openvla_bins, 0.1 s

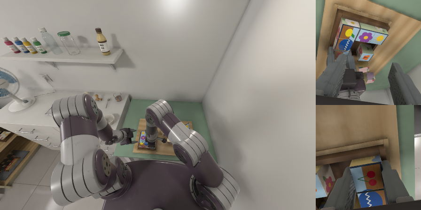R -41 311 823, -1 66 75, -7 75 -66, 41. L -162 219 731, 38 26 89, -20 -91 36, 66. Base. Camera 876, 0 -66 -75

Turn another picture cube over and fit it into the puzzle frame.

128 128 128 128 128 128 152 128 128 128 128 128 128 179 128 128 128
